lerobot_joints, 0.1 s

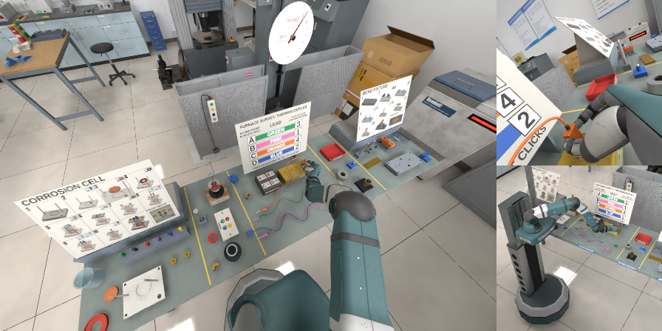R joints -51 76 78 -47 76, 504 609 74, 0 93 -36, 100 1 1, 10, tips 15 29 124, 15 63 125, 7 45 63. Torso joints 707. Base. Head 65 55. Camera -30 238 848, 24 52 -82, 91 -42 0
{"j1.pos": -51.2, "j2.pos": 75.8, "j3.pos": 78.2, "j4.pos": -47.5, "j5.pos": 76.3, "grip.pos": 10, "thumb_x.pos": 15.5, "thumb_y.pos": 29.4, "thumb_z.pos": 123.9, "index_x.pos": 15.3, "index_y.pos": 63.4, "index_z.pos": 125.1, "middle_x.pos": 6.6, "middle_y.pos": 44.7, "middle_z.pos": 62.6, "t1.pos": 707.4, "forward.pos": 0.0, "left.pos": 0.0, "turn_left.pos": 0.0, "pan.pos": 65.0, "tilt.pos": 55.0}

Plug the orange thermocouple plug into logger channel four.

{"j1.pos": -51.1, "j2.pos": 75.8, "j3.pos": 78.2, "j4.pos": -47.4, "j5.pos": 76.2, "grip.pos": 0, "thumb_x.pos": 16.5, "thumb_y.pos": 39.5, "thumb_z.pos": 121.2, "index_x.pos": 16.6, "index_y.pos": 54.3, "index_z.pos": 122.7, "middle_x.pos": 6.6, "middle_y.pos": 44.8, "middle_z.pos": 62.7, "t1.pos": 707.4, "forward.pos": -0.3, "left.pos": 0.0, "turn_left.pos": 0.0, "pan.pos": 65.0, "tilt.pos": 55.0}
